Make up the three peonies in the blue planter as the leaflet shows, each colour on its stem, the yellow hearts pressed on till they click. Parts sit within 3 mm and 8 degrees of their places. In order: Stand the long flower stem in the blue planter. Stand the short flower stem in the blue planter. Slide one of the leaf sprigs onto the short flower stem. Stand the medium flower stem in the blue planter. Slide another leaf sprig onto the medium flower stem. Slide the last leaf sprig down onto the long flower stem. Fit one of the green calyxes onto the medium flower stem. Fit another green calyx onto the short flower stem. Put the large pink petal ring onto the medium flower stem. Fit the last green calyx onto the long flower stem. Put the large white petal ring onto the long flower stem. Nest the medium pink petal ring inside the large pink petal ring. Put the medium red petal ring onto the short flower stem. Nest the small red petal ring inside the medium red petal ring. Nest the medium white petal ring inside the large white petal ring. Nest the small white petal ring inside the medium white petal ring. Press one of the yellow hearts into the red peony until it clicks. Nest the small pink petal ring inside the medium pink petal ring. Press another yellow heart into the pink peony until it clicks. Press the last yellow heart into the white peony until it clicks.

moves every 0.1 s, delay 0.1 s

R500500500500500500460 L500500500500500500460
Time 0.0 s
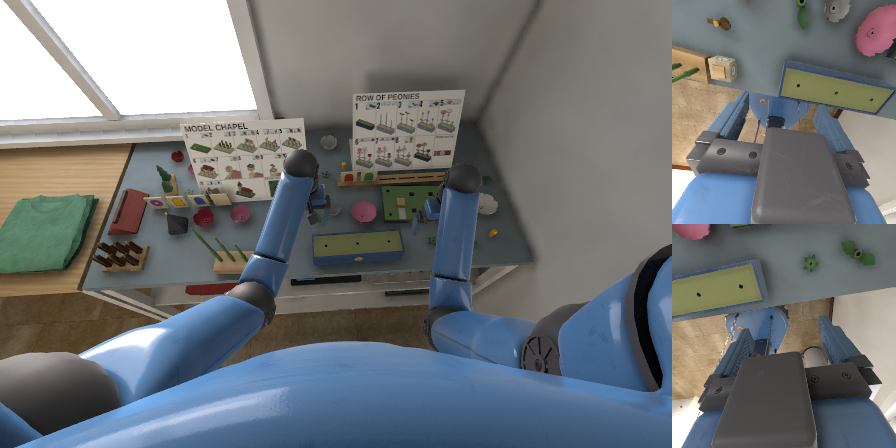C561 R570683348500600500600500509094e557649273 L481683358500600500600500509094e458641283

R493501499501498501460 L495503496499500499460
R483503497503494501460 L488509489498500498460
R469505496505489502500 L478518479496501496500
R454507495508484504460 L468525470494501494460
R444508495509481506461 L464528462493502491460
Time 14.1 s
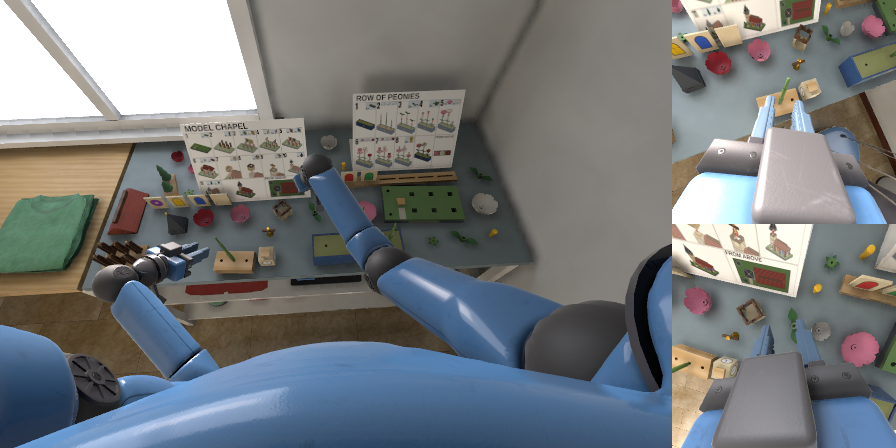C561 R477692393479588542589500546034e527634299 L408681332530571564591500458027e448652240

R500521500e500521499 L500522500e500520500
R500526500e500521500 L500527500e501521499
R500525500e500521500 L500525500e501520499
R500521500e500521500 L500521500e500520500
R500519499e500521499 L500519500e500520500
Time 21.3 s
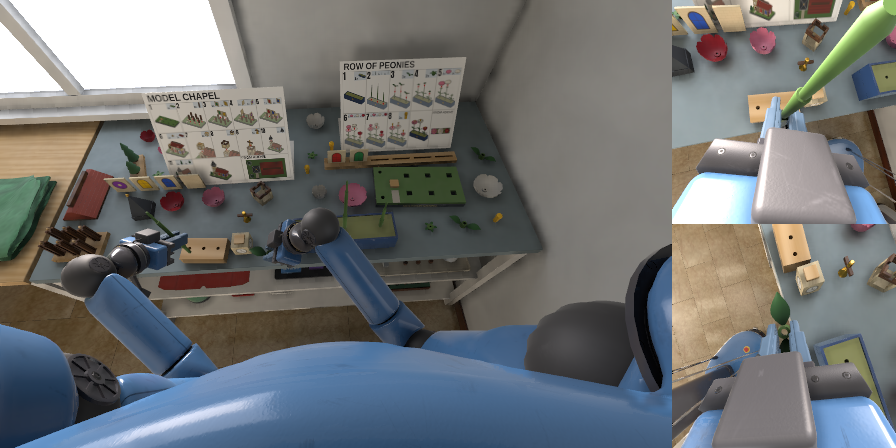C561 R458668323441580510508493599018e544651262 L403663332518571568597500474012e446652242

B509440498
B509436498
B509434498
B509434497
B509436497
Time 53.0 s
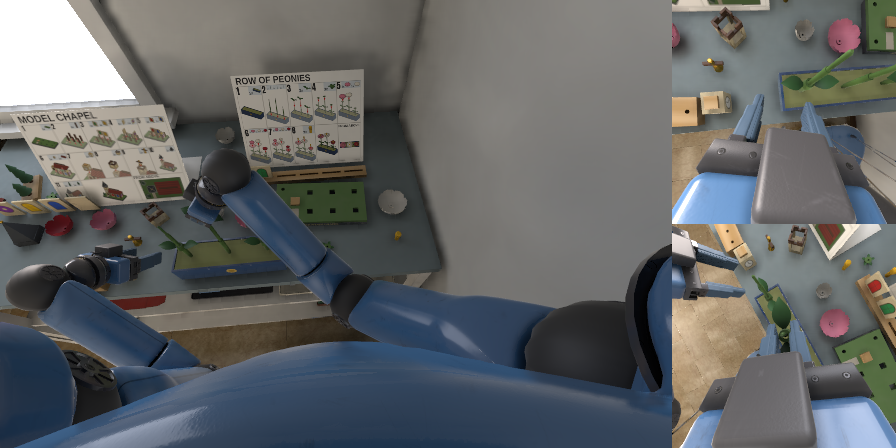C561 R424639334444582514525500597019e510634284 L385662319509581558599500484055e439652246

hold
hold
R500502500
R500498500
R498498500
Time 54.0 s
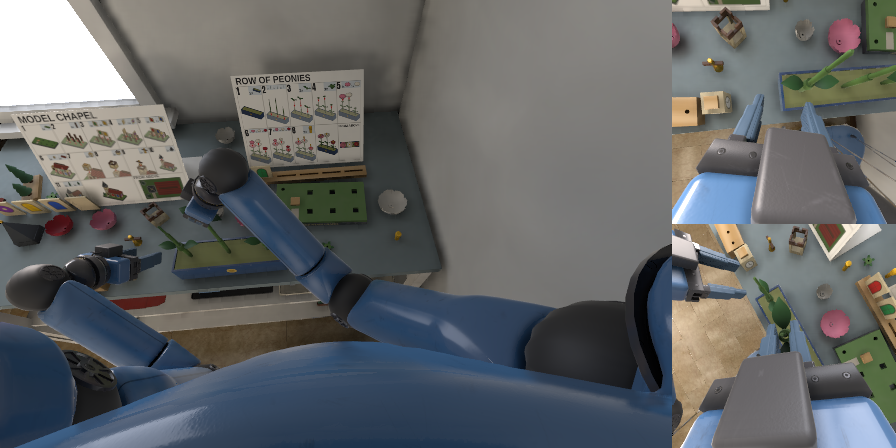C561 R423638333444582514525500597019e509633285 L385662319509581558599500484055e439652246

R498500500
R497500500
R498501500
R500502500
R500503499
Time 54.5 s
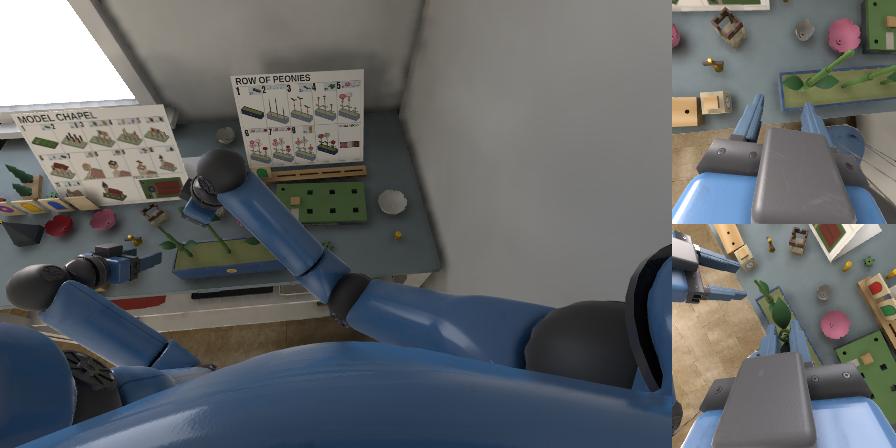C561 R422639333444582514525500597019e509633285 L385662319509581558599500484055e439652246

R500503500
R500505500
R500506500
hold
hold
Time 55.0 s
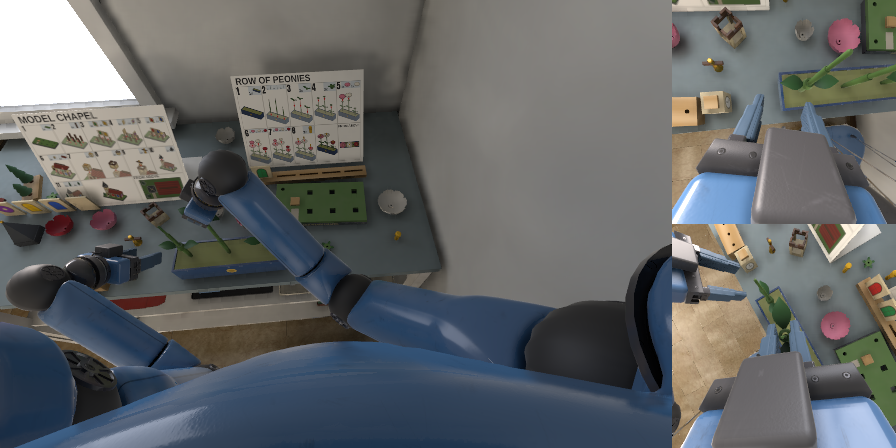C561 R422639334444581515525500597019e509633285 L385662319509581558599500484055e439652247

R500502500
R500499500
R500498500
R500498499
hold
R501499499
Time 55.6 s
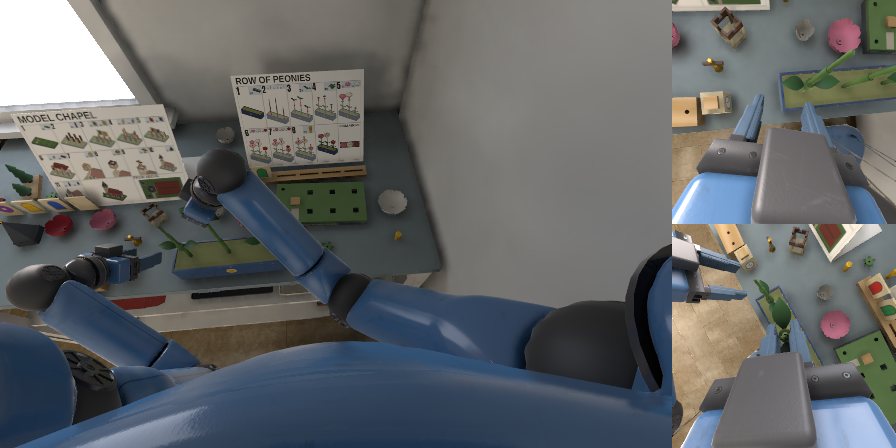C561 R422638333444582514525500597019e509633284 L385662319509581558599500484055e439652246

hold
hold
hold
R499501500
hold
R500502500
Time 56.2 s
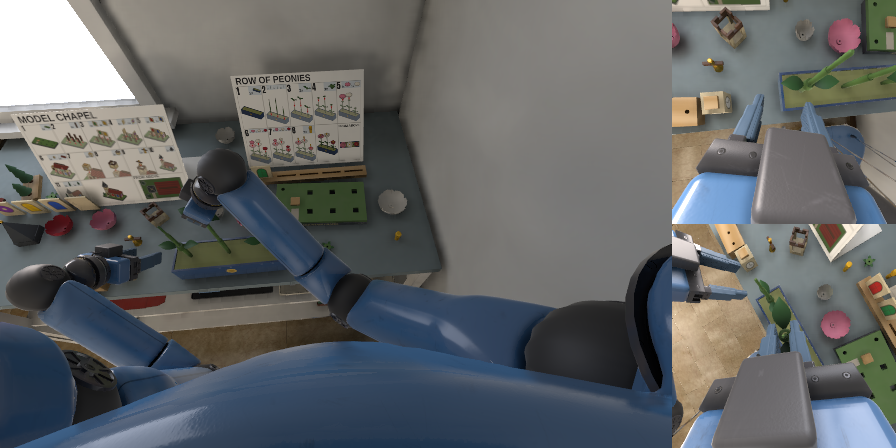C561 R422638333444582514525500597019e509633284 L385662319509581558599500484055e439652246

R500503500
R501503500
R500505500
R500506500
hold
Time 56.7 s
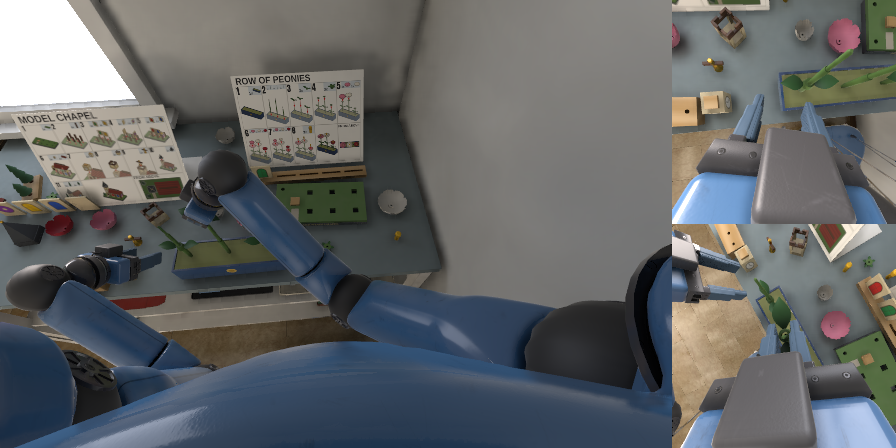C561 R422639333444581515525500597019e509633285 L385662319509581558599500484055e439652247

hold
hold
R500502500
R500499500
R500498500
hold
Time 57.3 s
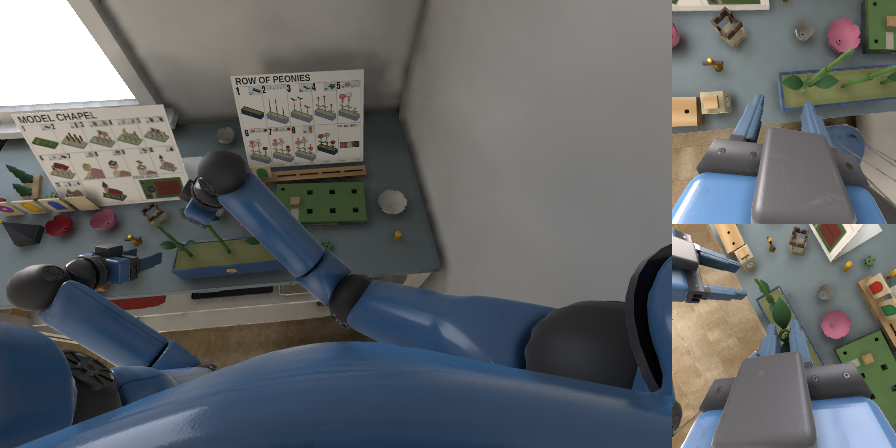C561 R422639333444582514525500597019e509633284 L385662319509581558599500484055e439652246

hold
hold
hold
hold
R501500501
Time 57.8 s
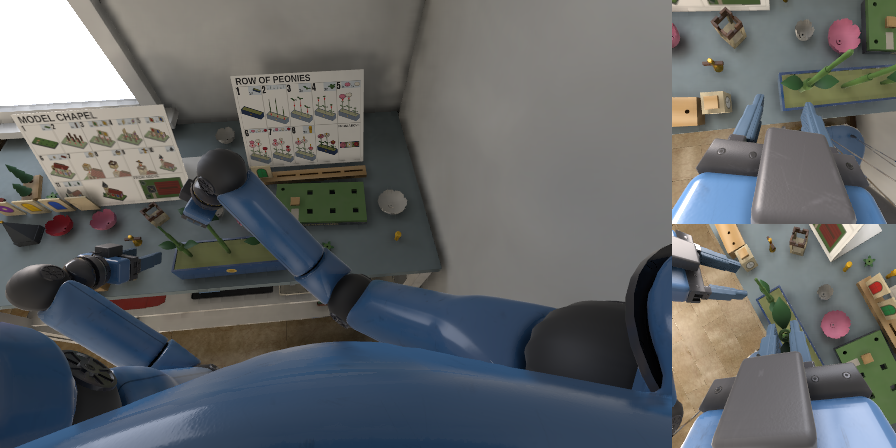C561 R422638333444582514525500597019e509633285 L385662319509581558599500484055e439652246

R501501500
R501502500
R500504500
R500505500
R500504500
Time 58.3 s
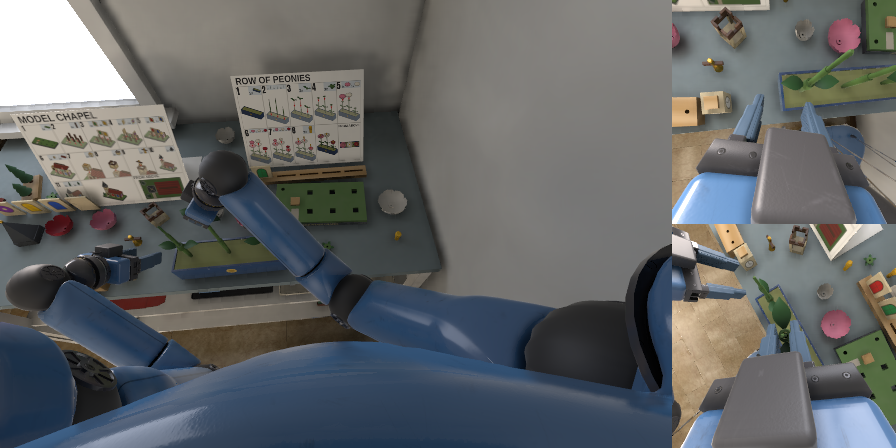C561 R423640333444582514525500597019e509634284 L385662319509581558599500484055e439652246

hold
hold
hold
R500509499
R500519499
R500525500
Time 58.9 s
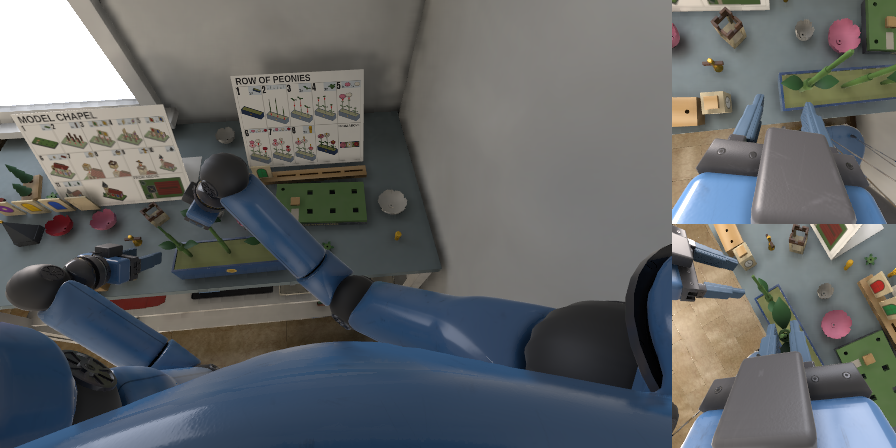C561 R423642333444582514525500597019e510634284 L385662319509581558599500484055e439652246

R500527500
R501526500
R501524500
R500521500
R500518500
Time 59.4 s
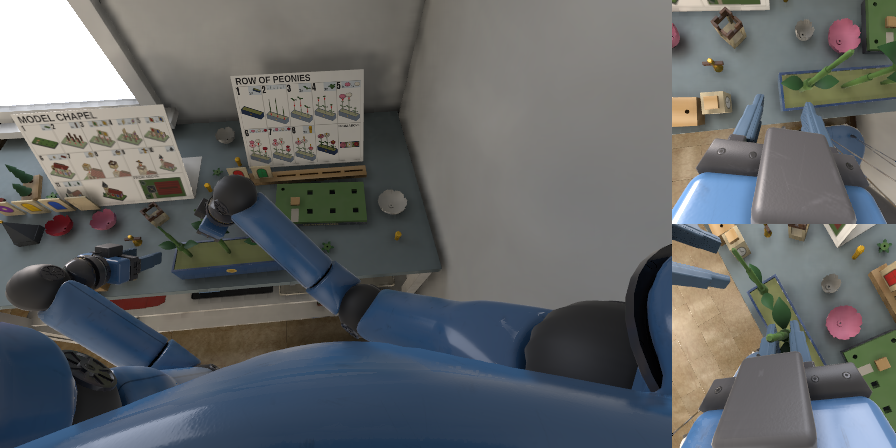C561 R423656333444582514525500597019e514638280 L385662319509581558599500484055e439652246

R500515500
R501514499
R501512499
R500509500500500500519
R500505500
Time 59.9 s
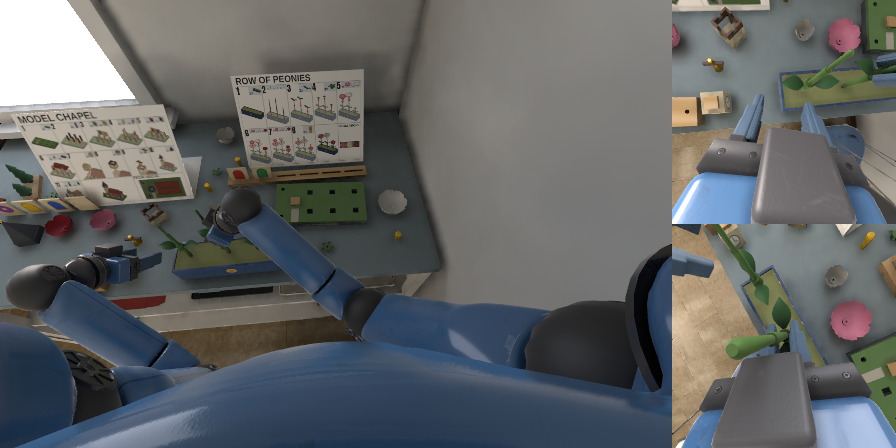C561 R423665333444582514525500597019e517640279 L385662319509581558599500484055e439652246

R500501500
hold
hold
hold
R501500500500500499500
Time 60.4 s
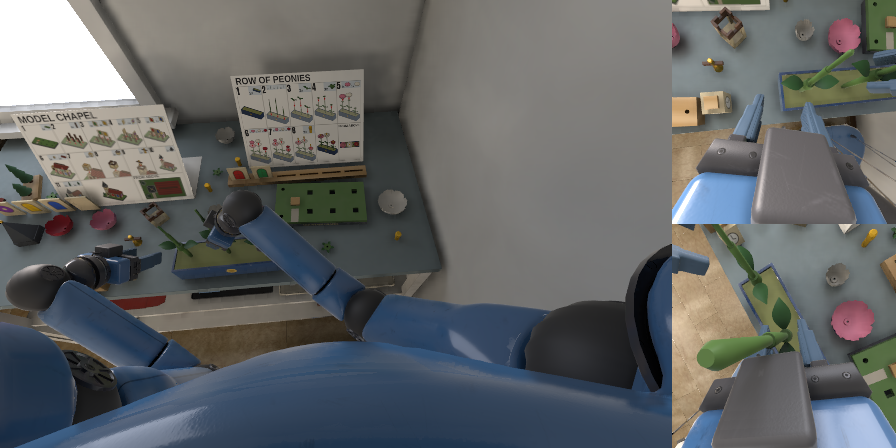C561 R423666333444582514525500597038e517640279 L385662319509581558599500484055e439652246

R508500499499500496500
R515501498498500492500
R519501498497500489500
R520501498497500488500
R518501500498500492500
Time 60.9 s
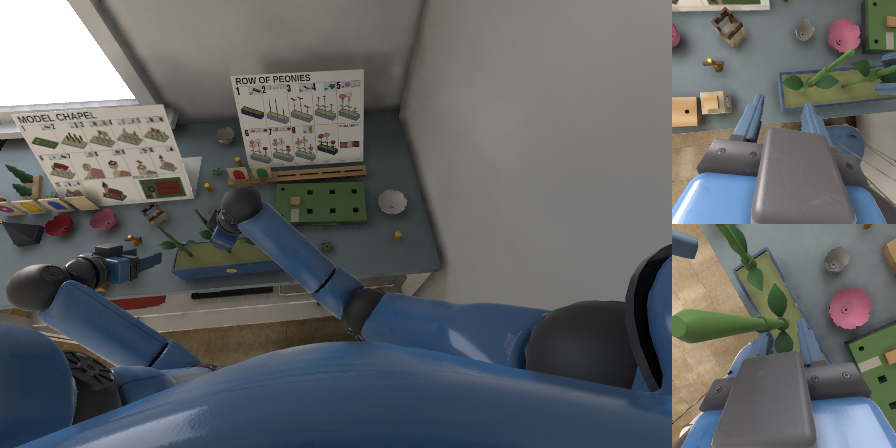C561 R428666333454588512525500597038e516639280 L385662319509581558599500484055e439652246

R514500503499500496500
R511500505
R508500505
R505500503
R502499501
